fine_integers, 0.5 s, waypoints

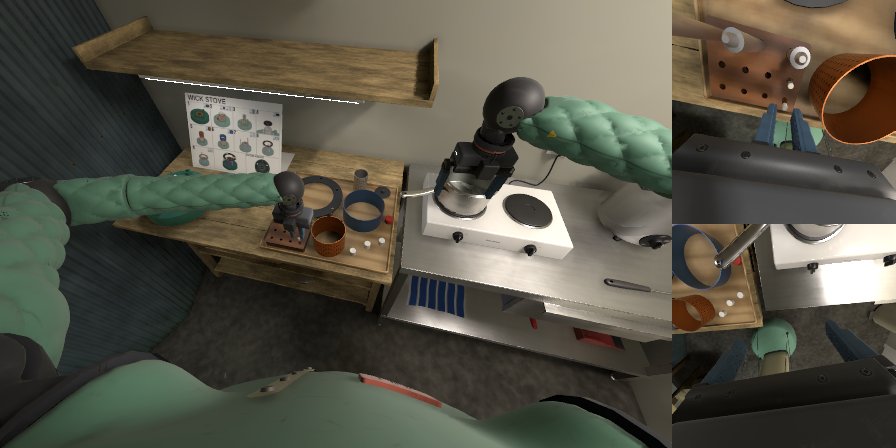R 586 -260 1124, 0 0 -100, 0 -100 0, 110. L 590 173 884, 0 0 -100, -14 -99 0, 21. Base. Camera 137 6 1557, 60 5 -80, 9 -100 0
58622,-25967,112426,-31416,2,31,11000,59044,17283,88447,31329,-2169,64,2082,0,0,0

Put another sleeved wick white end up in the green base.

58618,-25982,112426,-31422,2,35,11000,59022,17118,85750,31325,-2169,80,2082,0,-1,-2
